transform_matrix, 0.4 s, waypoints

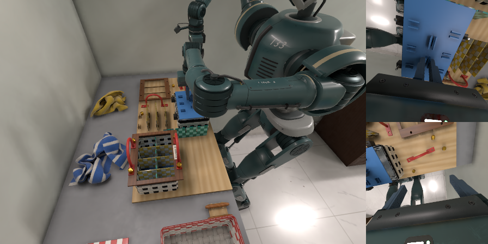R 297 -292 206, 0 0 -100, 0 -100 0, 110. L 353 -77 130, 0 0 -100, 100 -1 0, 11. Base. Camera 474 541 614, -10 -69 -72, -99 14 0
right matrix: 1.000 0.000 0.000 0.297 0.000 -1.000 0.001 -0.292 0.000 -0.001 -1.000 0.206; gripper: 0.110
left matrix: 0.011 1.000 -0.002 0.353 1.000 -0.011 0.000 -0.077 -0.001 -0.002 -1.000 0.130; gripper: 0.011
base: 0.000 0.000 0.000

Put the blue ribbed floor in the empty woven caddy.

left matrix: 0.011 1.000 -0.003 0.351 1.000 -0.011 -0.009 -0.089 -0.009 -0.003 -1.000 0.113; gripper: 0.000
